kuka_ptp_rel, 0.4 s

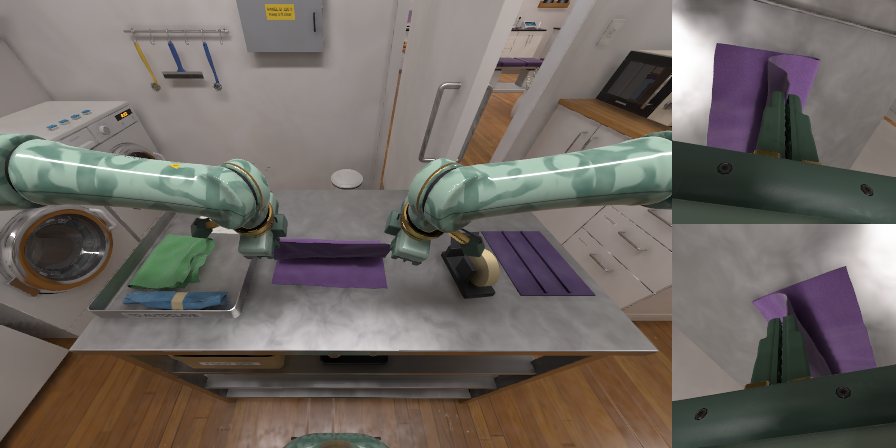R joints 112 39 -108 126 95 -86 -138, 464 -128 112, 38 5 -92, -89 29 -35, 1. L joints 111 37 -108 122 95 -88 25, 480 135 104, 39 0 -92, 92 0 39, 2. Torso joints 300. Base. Head 0 45. Camera 163 0 477, 71 0 -71, 0 -100 0

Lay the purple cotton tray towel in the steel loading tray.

R: PTP_REL {A1 -3.45, A2 -0.32, A3 -3.19, A4 6.49, A5 -10.62, A6 -1.85, A7 10.42}
R: GRIP(0.0)
L: PTP_REL {A1 -2.84, A2 0.52, A3 -3.03, A4 7.04, A5 -9.49, A6 -1.58, A7 9.51}
L: GRIP(4.6)
